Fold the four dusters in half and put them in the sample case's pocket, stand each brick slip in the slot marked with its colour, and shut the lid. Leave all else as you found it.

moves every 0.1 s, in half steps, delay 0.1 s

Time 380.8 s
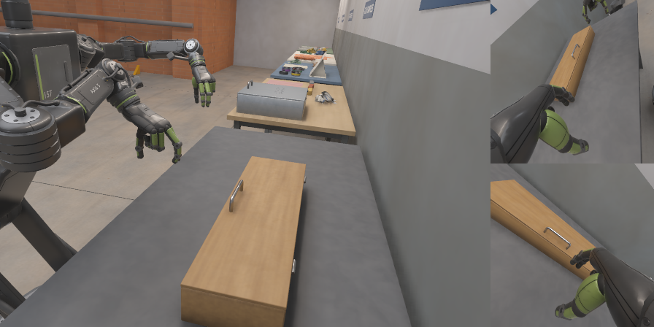C522 R449576454507600498597493479083t515498624i524596625m506596625r490541566l478539560e412545385 L460571581504600492454509588078t515500625i524407626m506407625r490460566l478461559e377532623

done
